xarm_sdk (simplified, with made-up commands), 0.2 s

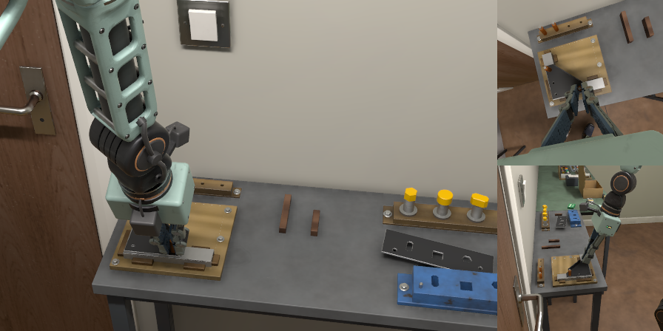R 452 126 49, 28 23 -93, 65 -76 1, 9. Camera 38 -542 829, 49 59 -64, 76 -65 -2
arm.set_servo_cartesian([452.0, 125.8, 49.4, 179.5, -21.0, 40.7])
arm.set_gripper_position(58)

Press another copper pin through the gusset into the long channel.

arm.set_servo_cartesian([451.9, 125.8, 49.8, 179.5, -21.5, 40.7])
arm.set_gripper_position(127)
